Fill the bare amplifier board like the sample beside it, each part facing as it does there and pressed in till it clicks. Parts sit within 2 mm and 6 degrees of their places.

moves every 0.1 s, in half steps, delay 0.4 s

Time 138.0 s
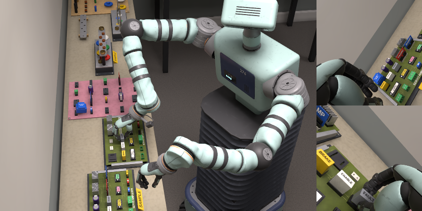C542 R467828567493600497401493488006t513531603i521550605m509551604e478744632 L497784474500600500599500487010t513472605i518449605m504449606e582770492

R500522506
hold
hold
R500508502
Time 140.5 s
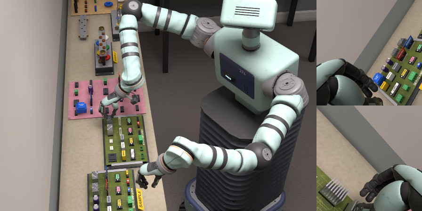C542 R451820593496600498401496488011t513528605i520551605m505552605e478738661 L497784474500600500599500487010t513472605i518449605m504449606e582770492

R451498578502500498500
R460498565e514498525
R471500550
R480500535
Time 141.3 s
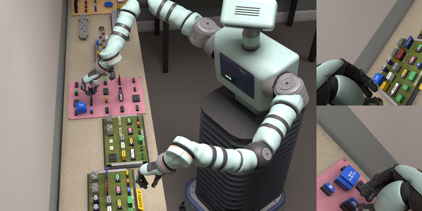C542 R429821628499600499401499487012t513527605i520552605m505552605e487739687 L497784474500600500599500487010t513472605i518449605m504449606e582770492

hold
hold
hold
R502494498
hold
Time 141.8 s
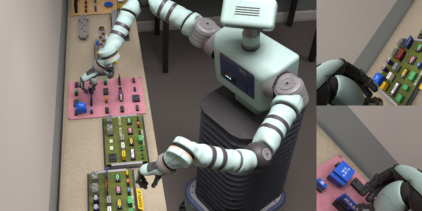C542 R428821630499600500401499487012t513527605i520552605m505552605e488740688 L497784474500600500599500487010t513472605i518449605m504449606e581770492

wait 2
R504510502502500498500
R506522502502502498500
R504526500
R504524500t500503500i500497500m500497500
R502516500t500505499i500498500m500498500
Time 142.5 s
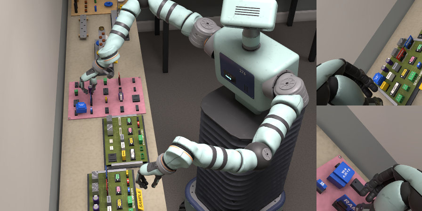C542 R428821630499600500401499487012t513527605i520552605m505552605e487739688 L497784474500600500599500487010t513472605i518449605m504449606e582770492

R502506500t500502500m500498500
R502500500i500499500
hold
hold
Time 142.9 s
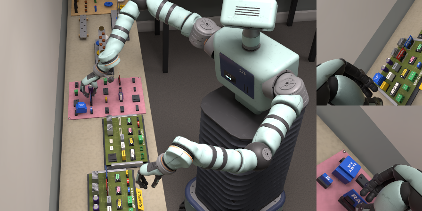C542 R428827630500600500401500488011t513528605i520551605m505551605e486741686 L497784474500600500599500487010t513472605i518449605m504449606e581770492

Rt500503500i500497500m500497500
Rt500506500i500495500m500495500
Ri500495500m500495500
Rt500505500i500495500m500495500
Rt500506498i499497499m500498499
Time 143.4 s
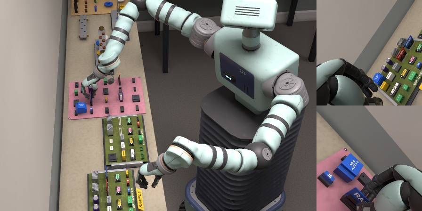C542 R428828630500600500401500488007t513530605i520549605m505549605e485742685 L497784474500600500599500487010t513472605i518449605m504449606e582770492

Rt501512495i499495497m500496497
R504496500t502516493i498493496m499494496
R504482500
R506464498t502516494i498492497m499492496
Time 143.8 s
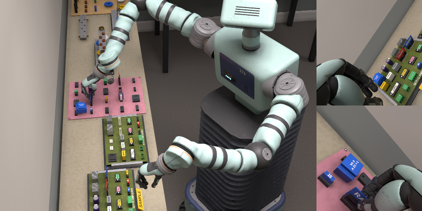C542 R428828630500600500401500488000t513533605i520545606m505545606e485742685 L497784474500600500599500487010t513472605i518449605m504449606e582770492

R517446487t502515494
R532434472500500502500
R553442452500500504500
R570458435500500504500
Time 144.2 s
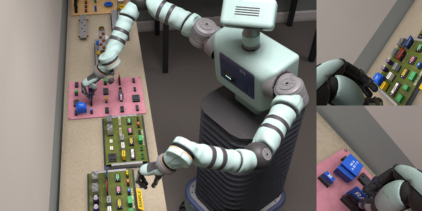C542 R428827630500600500401500488000t513535604i520545605m505545605e486741686 L497784474500600500599500487010t513472605i518449605m504449606e582770492

R577476424498500504500e481486455
R579492424498498504500e476484440
R579502424500498504500
R577508428500500504500
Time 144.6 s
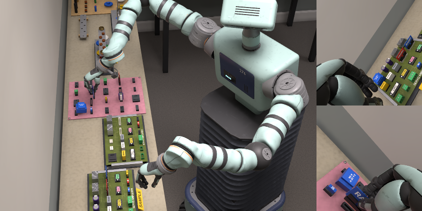C542 R435815624498600500401498488000t513535604i520544606m505544605e488738688 L497784474500600500599500487010t513472605i518449605m504449606e582770492

R566520439498500504500
R551528452498500504500
R532532472
R515532489
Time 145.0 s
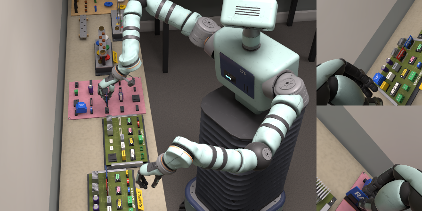C542 R451813607495600500401495487000t513535604i520544606m505544605e483735676 L497784474500600500599500487010t513472605i518449605m504449606e581770492

R506518498
hold
hold
hold
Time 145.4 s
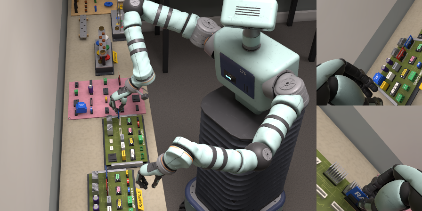C542 R462819596492600500401492488000t513535604i520544606m505544605e478737662 L497784474500600500599500487010t513472605i518449605m504449606e582770492

hold
hold
R500498502
hold
R500496502t501515494i498491496
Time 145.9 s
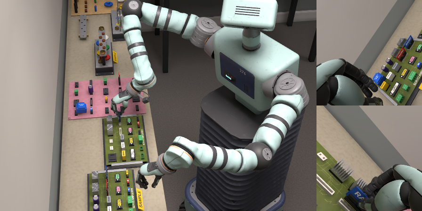C542 R463822596492600499401492488000t513535604i520544606m505544605e478738660 L497784474500600500599500487010t513472605i518449605m504449606e582770492

R500496502
hold
R502498502
R502502502
R502506502
R502508502
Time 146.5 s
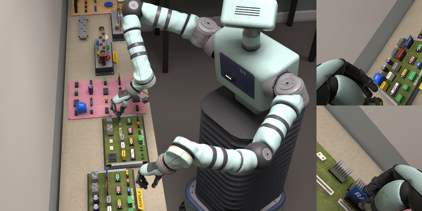C542 R462822596492600499401492488000t513535604i520544605m505544605e478738660 L497784474500600500599500487010t513472605i518449605m504449606e582770492

R502506502
R502506502
R502504500
R502502500
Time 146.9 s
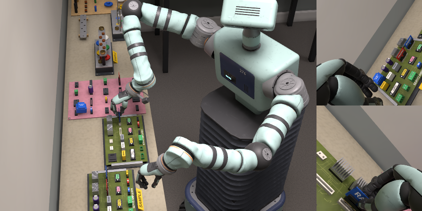C542 R462823596492600499401492488000t513535604i520544605m505544605e478739660 L497784474500600500599500487010t513472605i518449605m504449606e582770492

hold
hold
Rt503524488i496487494m499488494
Rt506534479i494481490m499483490
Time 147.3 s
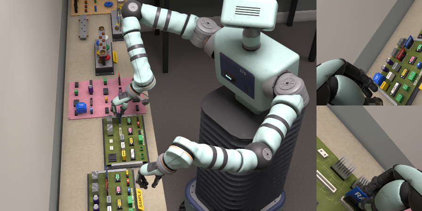C542 R462825596492600499401492488000t512535604i520544605m505544605e477740660 L497784474500600500599500487010t513472605i518449605m504449606e582770492

R502502502t506535478
R502506502
R502508502m498483489
R502510502
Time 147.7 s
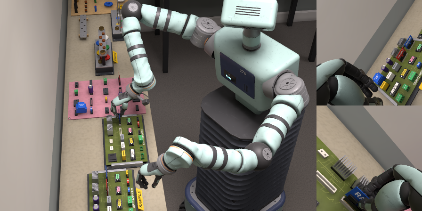C542 R462825596492600499401492488000t512535604i520544605m506544605e477740659 L497784474500600500599500487010t513472605i518449605m504449606e582770492

R502512502
R500514502
R500514502
R502516502
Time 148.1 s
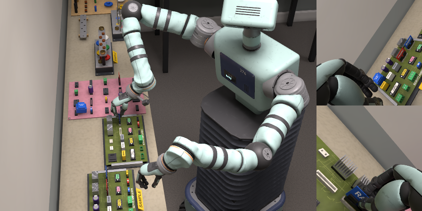C542 R462825596492600499401492488000t513536604i521543605m505544605e477740659 L497784474500600500599500487010t513472605i518449605m504449606e582770492

hold
R500516502
hold
hold
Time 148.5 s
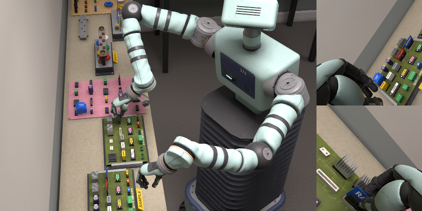C542 R463826596491600499401491488000t512536604i520543605m505544605e477741659 L497784474500600500599500487010t513472605i518449605m504449606e581770492

R500506502
R500498502t504527485i496486493m499487492
R502498502t501510496i498495498m500495498
Rt500499500i501500500m500501500
Ri502501500
Rt500499500i501502500m500502500
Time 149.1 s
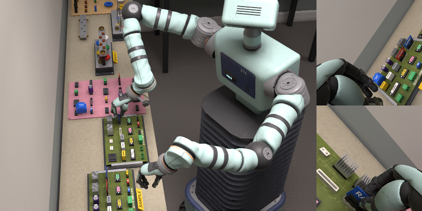C542 R463826596492600499401492488000t512536604i521543605m505544605e477741659 L497784474500600500599500487010t513472605i518449605m504449606e581770492

Rt500499500i500502500m500502500
Rt500497500i500504500m499503500
hold
Ri500502500m500501500
